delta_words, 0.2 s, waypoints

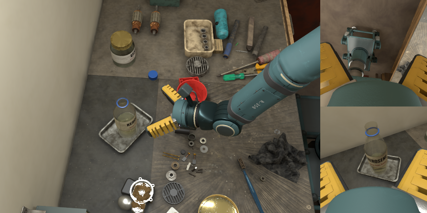R -10 734 399, -90 33 29, 31 1 95, 87. L 650 612 -1, 0 100 0, -100 0 7, 87. Camera 921, 0 87 49, 100 0 0

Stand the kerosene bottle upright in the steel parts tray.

done
